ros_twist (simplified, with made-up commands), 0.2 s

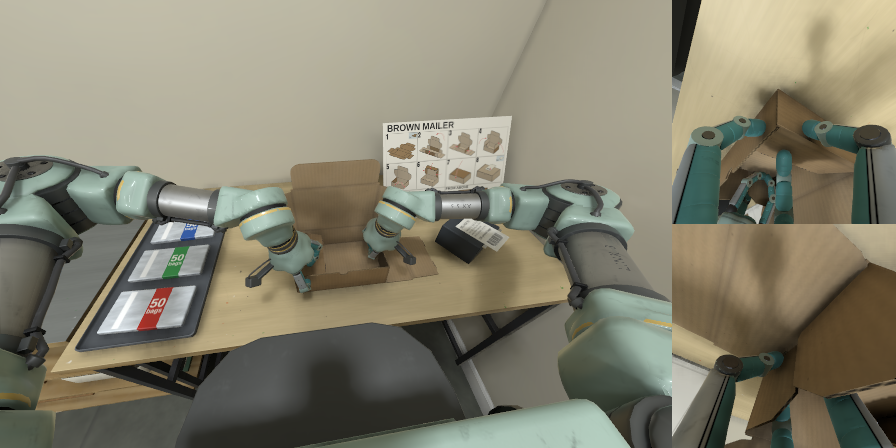R 492 -174 14, 33 2 -95, -4 100 0, 2, tips 0 -9 142, 0 4 143, -13 3 146. L 410 27 64, 18 -17 -97, 40 91 -8, 38, tips 0 31 140, 26 -16 142, -17 -10 135. Base. Camera 102 -10 531, 69 -9 -71, -13 -99 0

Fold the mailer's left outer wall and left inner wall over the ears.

right_twist: {linear: {x: -0.001, y: 0.002, z: 0.001}, angular: {x: 0.00, y: 0.00, z: 0.00}}
right_gripper: {position: 0.000}
right_thumb: {thumb_x: 0.000, thumb_y: 0.000, thumb_z: 0.000}
right_index: {index_x: 0.000, index_y: 0.000, index_z: 0.000}
right_middle: {middle_x: 0.000, middle_y: 0.000, middle_z: 0.000}
left_twist: {linear: {x: -0.001, y: -0.004, z: -0.041}, angular: {x: 0.36, y: 0.32, z: 0.06}}
left_gripper: {position: 0.020}
left_thumb: {thumb_x: 0.000, thumb_y: 0.006, thumb_z: -0.010}
left_index: {index_x: 0.017, index_y: -0.006, index_z: -0.024}
left_middle: {middle_x: -0.041, middle_y: -0.019, middle_z: -0.002}
cmd_vel: {linear: {x: 0.000, y: 0.001}, angular: {z: 0.00}}
